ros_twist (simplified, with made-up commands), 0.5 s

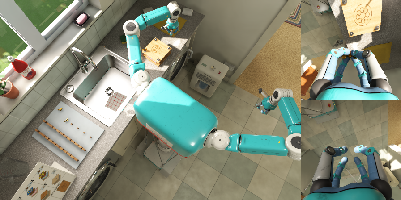R 421 -382 230, 0 0 -100, 50 -86 0, 26, tips 0 -20 123, 20 0 123, 0 20 123, -20 0 123. L 509 394 259, 1 0 -100, -54 84 0, 8, tips 0 9 123, 12 0 123, 0 -12 123, -9 0 123. Base. Camera -308 -126 1438, 26 25 -93, 64 -77 -3

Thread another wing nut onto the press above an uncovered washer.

right_twist: {linear: {x: -0.004, y: -0.003, z: 0.001}, angular: {x: 0.00, y: 0.00, z: 0.00}}
right_gripper: {position: 0.027}
right_thumb: {thumb_x: 0.000, thumb_y: 0.000, thumb_z: 0.000}
right_index: {index_x: 0.000, index_y: 0.000, index_z: 0.000}
right_middle: {middle_x: 0.000, middle_y: 0.000, middle_z: 0.000}
right_ring: {ring_x: 0.000, ring_y: 0.000, ring_z: 0.000}
left_twist: {linear: {x: -0.003, y: 0.007, z: -0.193}, angular: {x: 0.01, y: 0.00, z: 0.16}}
left_gripper: {position: 0.000}
left_thumb: {thumb_x: 0.000, thumb_y: 0.000, thumb_z: 0.000}
left_index: {index_x: 0.000, index_y: 0.000, index_z: 0.000}
left_middle: {middle_x: 0.000, middle_y: 0.002, middle_z: 0.000}
left_ring: {ring_x: -0.001, ring_y: -0.002, ring_z: 0.000}
cmd_vel: {linear: {x: 0.001, y: 0.000}, angular: {z: 0.001}}
